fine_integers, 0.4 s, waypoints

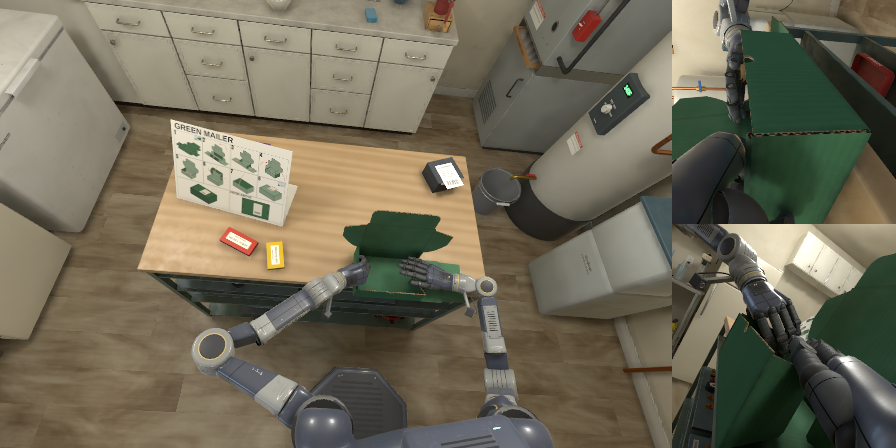R 495 -96 892, 0 65 -76, 27 73 62, 28, tips 50 106 74, 27 143 97, 4 154 102, -17 145 97, -40 122 85. L 533 113 926, 72 -6 -69, 0 100 -9, 5, tips 10 -41 120, 21 -60 124, 5 -62 125, -13 -63 123, -29 -63 109. Base. Camera 159 255 1972, 45 -6 -89, 5 -99 9
49535,-9595,89175,-3930,-28388,-10432,2765,4989,10580,7416,2670,14336,9673,437,15353,10166,-1714,14506,9713,-3988,12242,8537,53259,11337,92582,-449,23394,-1080,482,1009,-4127,12050,2083,-6034,12394,452,-6185,12459,-1310,-6316,12273,-2861,-6279,10942,0,0,0

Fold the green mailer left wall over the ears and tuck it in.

49589,-9399,87959,-4048,-28084,-10041,2857,4882,10540,7502,2707,14385,9659,430,15350,10171,-1706,14509,9708,-4058,11550,9256,53721,11392,91608,351,23538,1271,886,1048,-3858,12042,2079,-6104,12351,453,-6383,12452,-1293,-6606,12266,-2828,-6586,10944,3,7,0
